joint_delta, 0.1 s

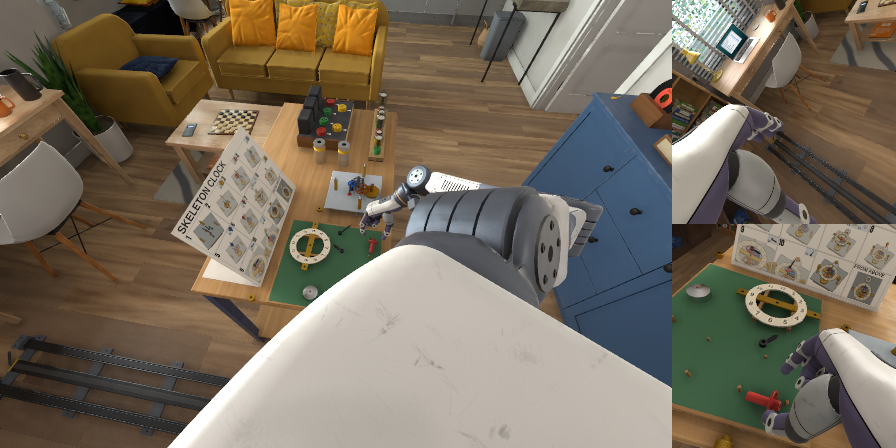R joints -39 53 19 84 109 -57 -59, 279 -483 71, -17 34 -93, 92 40 -2, 29, tips 15 16 124, 15 77 125, 6 43 75, -10 40 66, -22 39 60. L joints 95 43 -68 113 68 -98 64, 539 151 523, 0 0 -100, -100 0 0, 96, tips 15 12 123, 21 -106 124, 4 -106 125, -13 -107 122, -28 -104 102. Torso joints 866. Base. Head -52 55. Camera 95 -57 767, 36 -45 -82, -78 -62 0

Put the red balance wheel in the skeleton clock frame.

R535500481462520456456500t500500500i500500500m500500500r501500500l500500500 L500501500501500500500500 B500500500
